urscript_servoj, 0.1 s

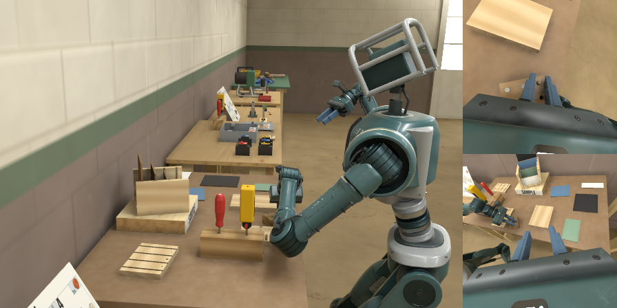R joints -11 57 69 118 -70 103 -22, 311 -427 328, 63 52 -58, 64 -77 0, 36. L joints 43 14 -68 110 -140 69 11, 383 -117 52, 24 -60 -76, -93 -37 0, 18. Torso joints 370. Base. Camera -5 1477 680, 34 -91 -25, -94 -35 1
servoj([-0.1927, 0.9921, 1.1964, 2.0619, -1.2255, 1.7898, -0.3765]) # right
rq_move(173) # right
servoj([0.7491, 0.2485, -1.1841, 1.9142, -2.4348, 1.2114, 0.1866]) # left
rq_move(213) # left
set_torso([0.370])
set_base([0.000, 0.000, 0.0000])

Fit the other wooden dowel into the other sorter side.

rq_move(255) # left
set_base([0.000, 0.000, 0.0001])
